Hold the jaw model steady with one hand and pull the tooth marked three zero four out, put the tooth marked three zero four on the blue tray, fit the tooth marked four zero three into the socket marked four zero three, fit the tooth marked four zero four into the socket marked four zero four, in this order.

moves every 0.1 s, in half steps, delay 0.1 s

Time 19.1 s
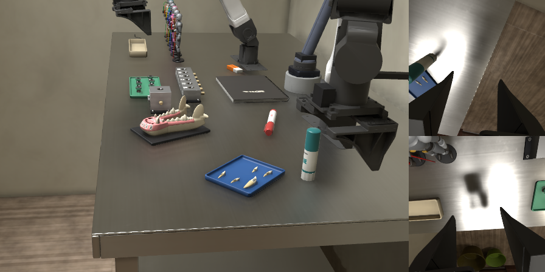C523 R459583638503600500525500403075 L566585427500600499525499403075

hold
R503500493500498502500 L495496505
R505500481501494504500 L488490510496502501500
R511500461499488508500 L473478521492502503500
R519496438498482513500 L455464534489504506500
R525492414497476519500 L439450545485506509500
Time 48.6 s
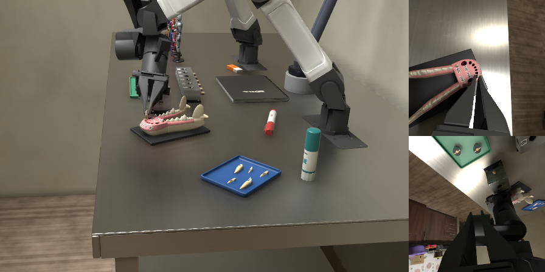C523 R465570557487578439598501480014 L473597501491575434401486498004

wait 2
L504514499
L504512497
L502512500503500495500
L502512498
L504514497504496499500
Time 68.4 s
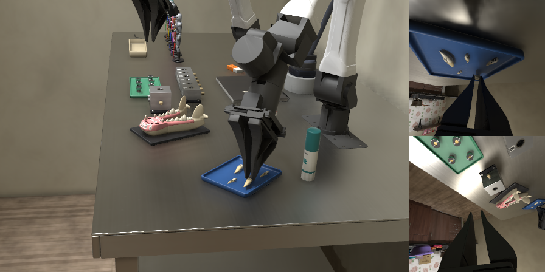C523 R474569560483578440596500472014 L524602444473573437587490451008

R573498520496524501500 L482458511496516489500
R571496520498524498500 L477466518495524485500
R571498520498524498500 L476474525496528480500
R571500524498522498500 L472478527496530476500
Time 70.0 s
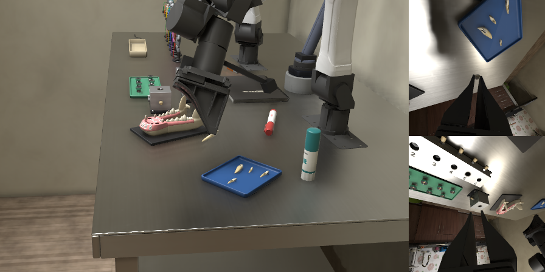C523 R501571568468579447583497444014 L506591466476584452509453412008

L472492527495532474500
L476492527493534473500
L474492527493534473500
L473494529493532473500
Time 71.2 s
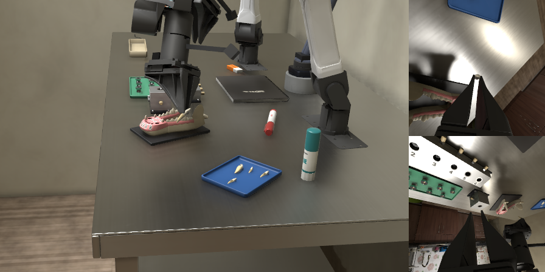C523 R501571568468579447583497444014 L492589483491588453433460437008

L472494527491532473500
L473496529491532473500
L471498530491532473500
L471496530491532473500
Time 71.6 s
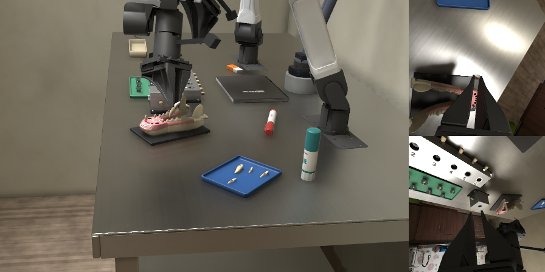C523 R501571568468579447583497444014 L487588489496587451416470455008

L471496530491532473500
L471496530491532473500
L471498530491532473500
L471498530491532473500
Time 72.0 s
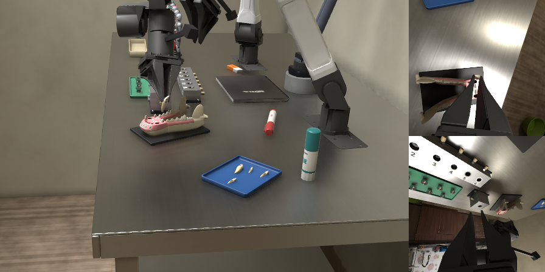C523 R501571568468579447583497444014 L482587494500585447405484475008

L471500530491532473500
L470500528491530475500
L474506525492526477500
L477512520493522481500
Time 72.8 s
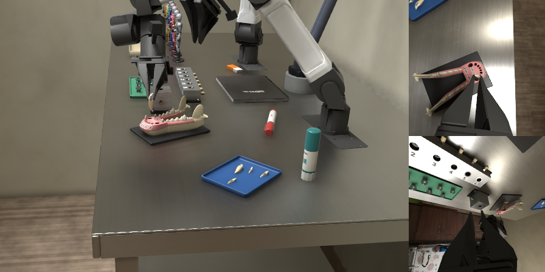C523 R501571568468579447583497444014 L475590501504581441400504500008

L496508501
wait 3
L498508500
L498510500498504498500
L498512500
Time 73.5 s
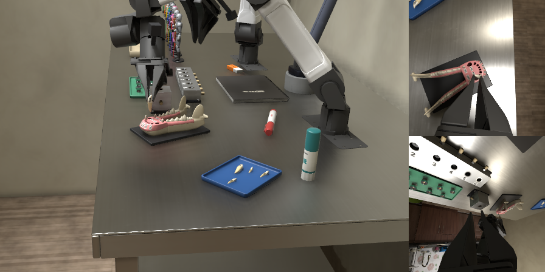C523 R501571568468579447583497444014 L475590502503581441400504500008

L500514500
L498512500
L498514502
L500514502
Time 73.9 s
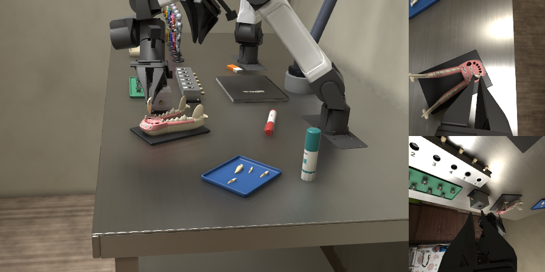C523 R501571568468579447583497444014 L475592502502581441400504501008

L502514500
hold
L500510500
hold
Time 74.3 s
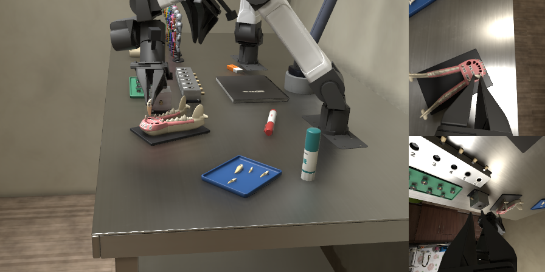C523 R501571568468579447583497444014 L475592502502581441400504501008

hold
L500510500498502500500
L500514500
L502514500
L500512500
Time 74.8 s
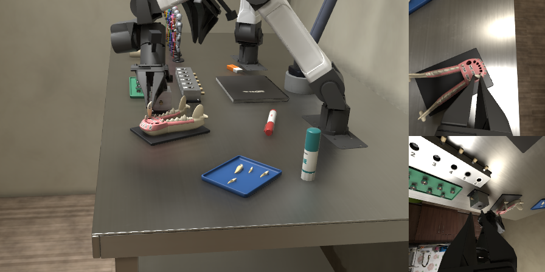C523 R501571568468579447583497444014 L475594502502581441400503501008

L500512500
L500512500
L502512500
L502512500
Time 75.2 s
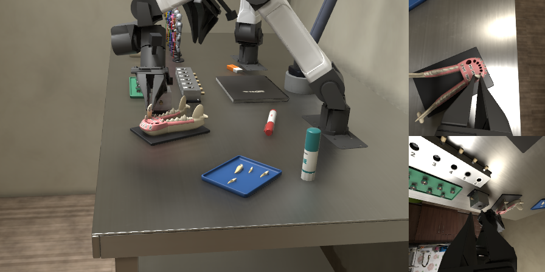C523 R501571568468579447583497444014 L475595502501581441400503501008

L502512502498500498500
L500512502500500500500
L500514502500502498500
L500516502501506494500
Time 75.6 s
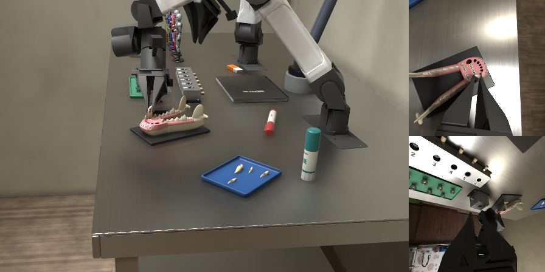C523 R501571568468579447583497444014 L475597502501581441400502501008

L501516504501504496500
L503516506502500498500
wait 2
L503512504
L502508502500498500510
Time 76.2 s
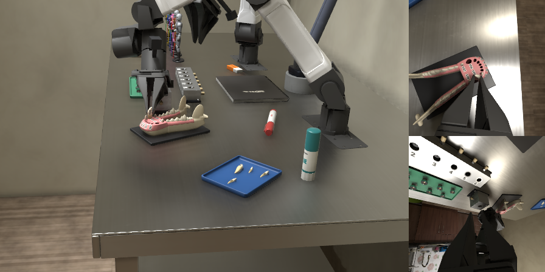C523 R501571568468579447583497444014 L475597502501581441400503502008

L503508504500500500506
hold
hold
hold
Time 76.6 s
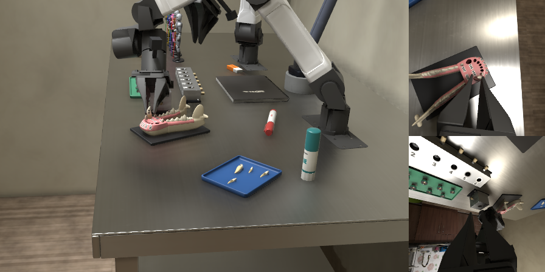C523 R501571568468579447583497444014 L475597502501581441400503502014

hold
L501502504
L501496504
L500484502
L498474502502498502500
L499466504503494504500
L499464506506490509500
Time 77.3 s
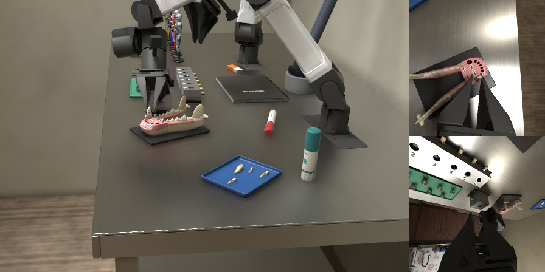C523 R501571568468579447583497444014 L475595502502581441400504501014

L499468504509486515500
L498474502512480520500
L498478500514474524500
L498478500515470526500
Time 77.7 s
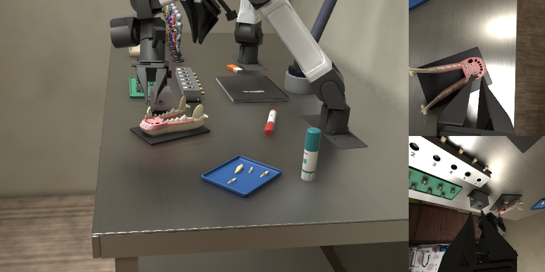C523 R501571568468579447583497444014 L475591502501584445400496491014

L498480500515468526500
L498482500515466526500
L498482498517466525500
L498482500517466525500
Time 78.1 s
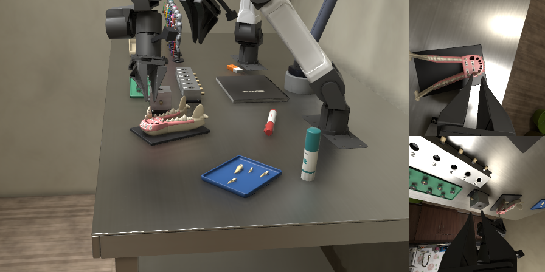C523 R501571568468579447583497444014 L475590502500588453406483470014

L498482500517466525500
L498484500516468523500
L496484499516468523500
L494486499516466523500
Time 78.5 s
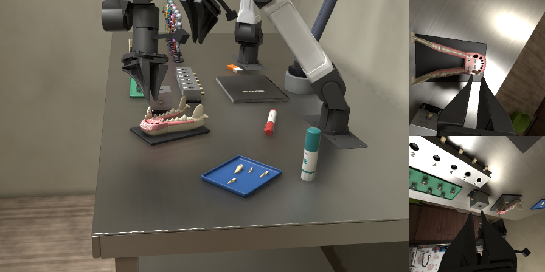C523 R501571568468579447583497444014 L476589502497592462418476449014

L494486499516464522500
L494486499516464522500
L494486499516464522500
L496488501518464519500
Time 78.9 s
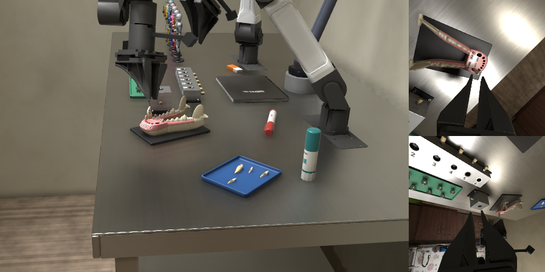C523 R501571568468579447583497444014 L476589502494595470435474429014

L496488501517464517500
L496488499517464517500
L494488499517464517500
L494490499517462517500
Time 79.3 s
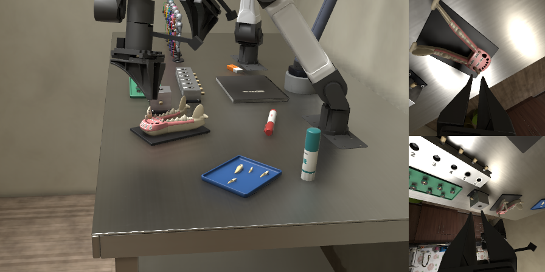C523 R501571568468579447583497444014 L476590502493597479456478413014

L494490499517462515500
L494490499517462513500
L494490499517464513500
L493492497514464512500
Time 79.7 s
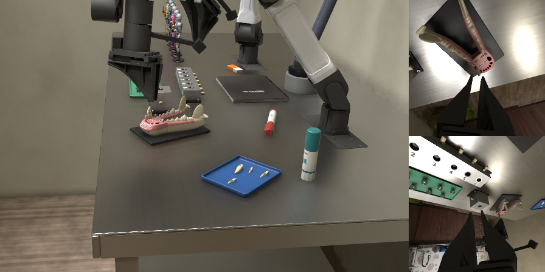C523 R501571568468579447583497444014 L476590502491599486477485404014

L493496497514468510500
L496502499512474508500
L496508499507482507500
L500512498505488505500
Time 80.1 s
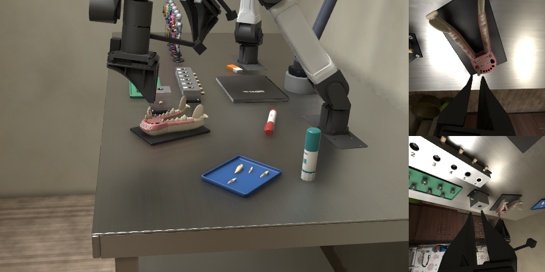C523 R501571568468579447583497444014 L475591502488599493500493400014

L502508500
L502502500
hold
hold
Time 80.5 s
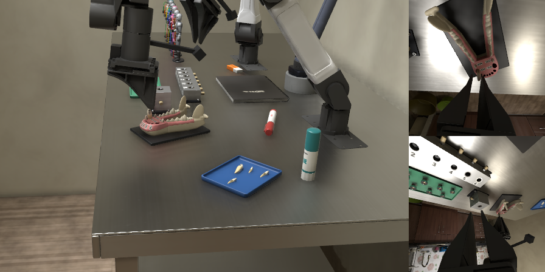C523 R501571568468579447583497444014 L475594502488599494503494400014

hold
L498492498505494503500
L498492498507490505500
L497492496509484506500
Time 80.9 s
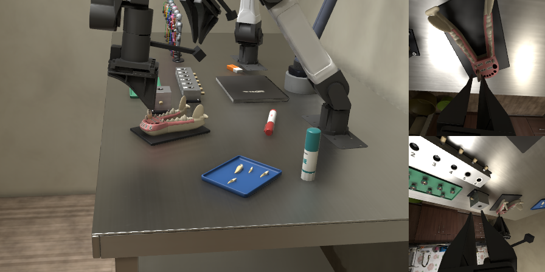C523 R501571568468579447583497444014 L475594501488599496506496400014

L495494495511480506500
L497496494513476506500
L497498494513478506500
L495498497511484504500
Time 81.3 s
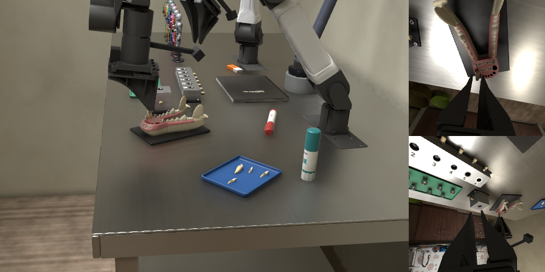C523 R501571568468579447583497444014 L475595501486599502519504402014

L498498498
L498498500503496504500
hold
L500496500502498502496
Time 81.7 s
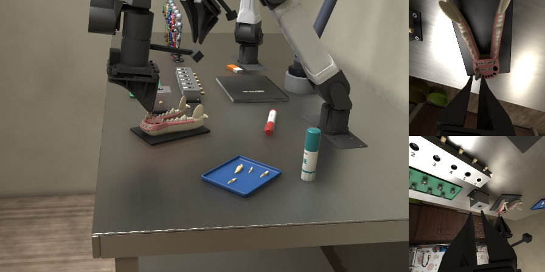C523 R501571568468579447583497444014 L474595500485599503522507403014

hold
L500494500500498502497
hold
L500494498500498502497
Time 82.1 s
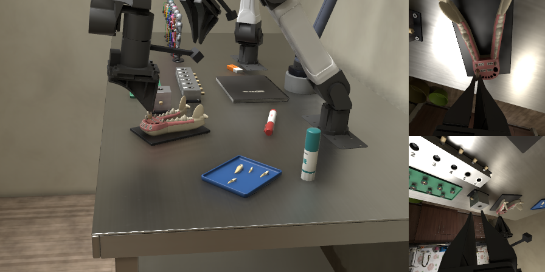C523 R501571568468579447583497444014 L475595501485599504522507403006

hold
hold
hold
L498494502495486505500
L499494504489474508506
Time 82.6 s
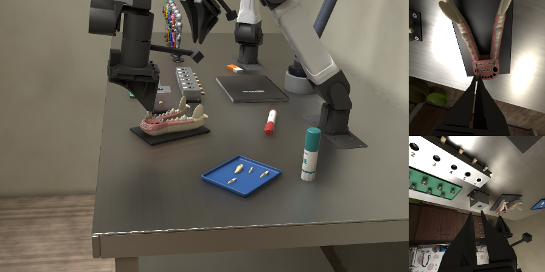C523 R501571568468579447583497444014 L475595501485599503525506403004

L501494504486466511500
L501496504486470511500
L502500502492486510500
L504502497498504511500
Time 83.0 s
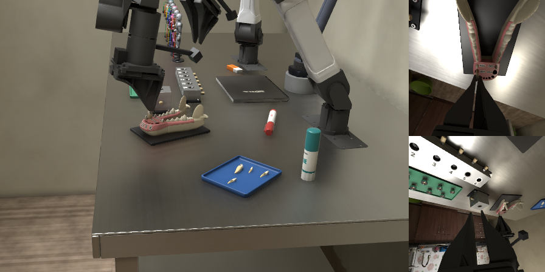C523 R501571568468579447583497444014 L475595501480598492542501409004

L504508501497514509500
L505512507493512505500
L505522503491496497500
L505530505494480489500
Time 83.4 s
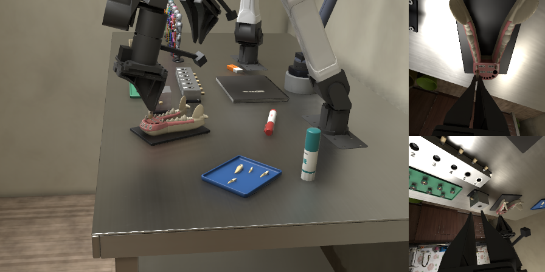C523 R501571568468579447583497444014 L475595502475596490537500407004

L510536500503470485500
L516544497512470486500
L521548502508490488500
L527552505500508488500
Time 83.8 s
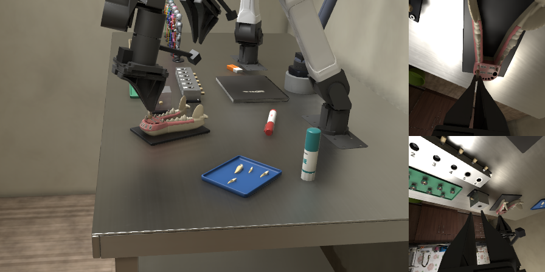C523 R501571568468579447583497444014 L475596501478597489550502414004

L534564506497516482500
L538576505499514474500
L544584508502514465500
L552586509503512461500
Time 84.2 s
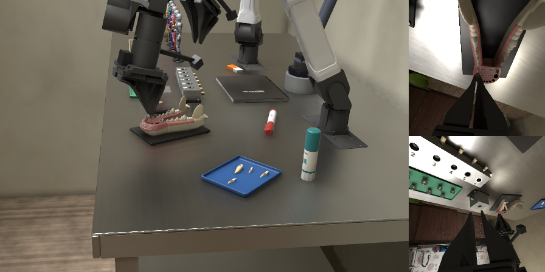C523 R501571568468579447583497444014 L475598502477597488542499409004

L562598505506502456500
L569612502510490454500
L572618505512490451500
L572620505511494449500
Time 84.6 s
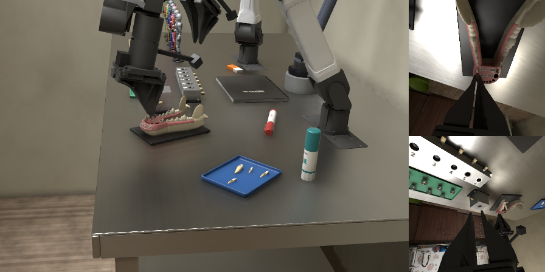C523 R501571568468579447583497444014 L475599501480598490543499410004

L572616505510496452500
L568610504506496456500
L564602505505498462500
L558590504506498466500
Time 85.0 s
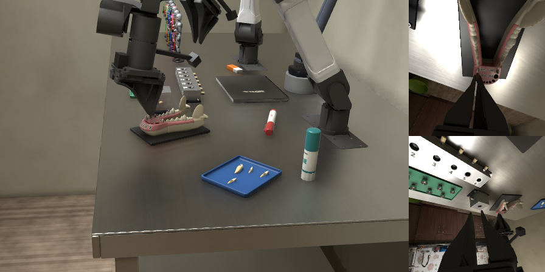C523 R501571568468579447583497444014 L475599501482598491544500410004

L549576503505498471500
L541562503504498475500
L533548502503498481500
L527534501501498486500
L518520501503498491500
L510506500501498496500
L504496499500498500500
L498488498500498502500
L494482499501498504500
L492480499499498506500
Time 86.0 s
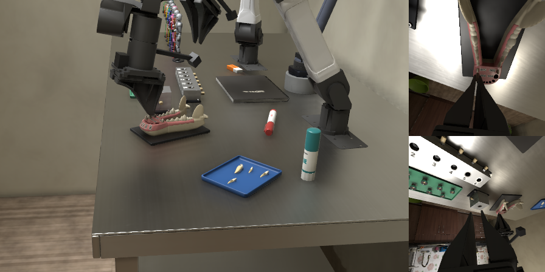C523 R501571568468579447583497444014 L475598501481598491544500410004

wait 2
L496490499501498504500
L500498500500498500510
L500500500
hold
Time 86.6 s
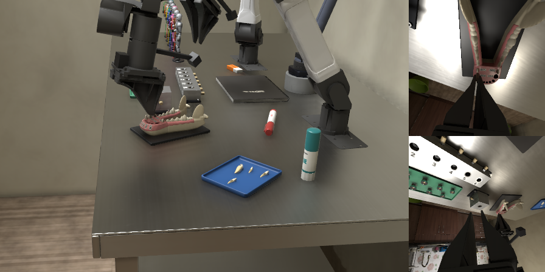C523 R501571568468579447583497444014 L475598501481598491544500410014

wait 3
L500494498
L498488498
L498474498
L497462496500498502508
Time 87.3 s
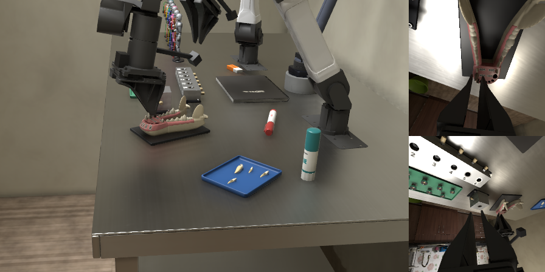C523 R501571568468579447583497444014 L475596501482598491544500410014

L503456493
L512450490500498502517
L525446479
L534444472501500504525
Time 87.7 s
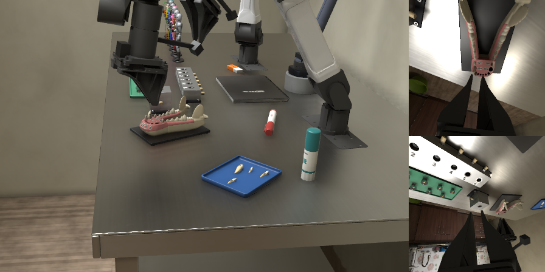C523 R501571568468579447583497444014 L478589499483598491545500411026

L547446465
L560454463
L565466466
L558472471
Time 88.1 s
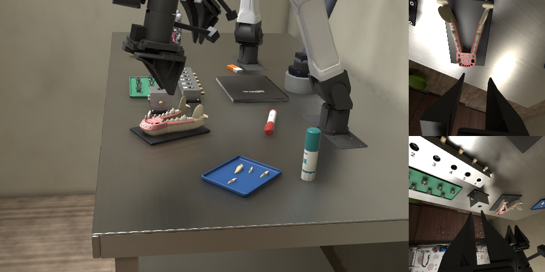C523 R501571568468579447583497444014 L487581492481598491545500411039

L543478480
L530482486
L519490493
hold
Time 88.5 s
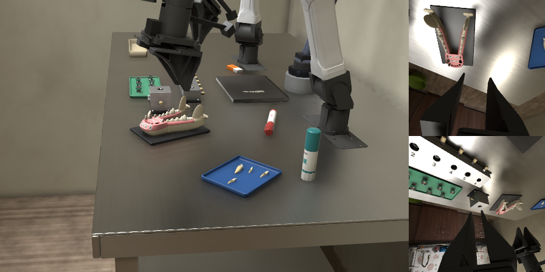C523 R501571568468579447583497444014 L492578489481598491545500411039

hold
hold
hold
hold
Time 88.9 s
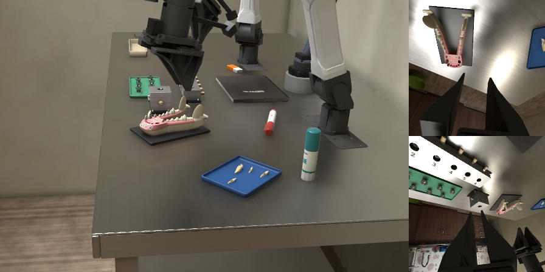C523 R501571568468579447583497444014 L493578488481598491545500411039

hold
hold
hold
hold
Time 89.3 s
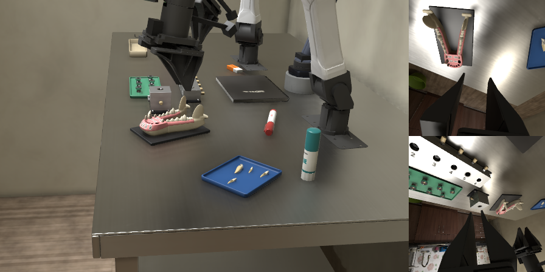C523 R501571568468579447583497444014 L493578488481598491545500411039

done
